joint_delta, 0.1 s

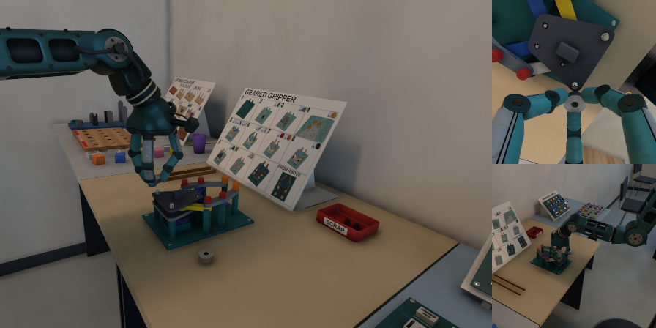R joints -17 8 88 -11 -57 -163, 482 105 101, 0 0 -100, -100 -5 0, 20, tips 0 -17 152, 16 9 152, -17 10 152. Torso joints 838. Base. Camera 333 -452 318, 53 79 -31, 84 -53 7

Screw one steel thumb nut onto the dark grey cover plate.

R514500489507514485485t500514493i483489490m518489490 B500500500
